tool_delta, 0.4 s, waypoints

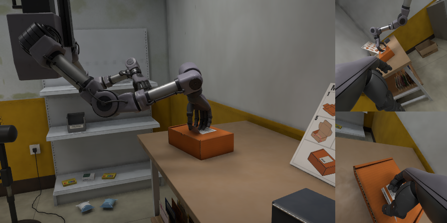R 92 293 1070, -14 97 -22, 52 26 82, 40, tips 15 18 124, 23 72 125, 5 74 125, -13 76 122, -34 76 110. L -167 233 1556, 8 98 -15, -44 17 88, 96, tips 15 12 123, 26 -104 125, 5 -106 125, -16 -106 122, -40 -102 103. Base. Camera 387, -1 21 98, 100 5 0

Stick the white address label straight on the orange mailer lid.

R495494504499499498525t500491500i502520500m500514500r499509500l498508500 L500500500500500500499t500500500i500499500m500500500r500500500l500500500 B500500500
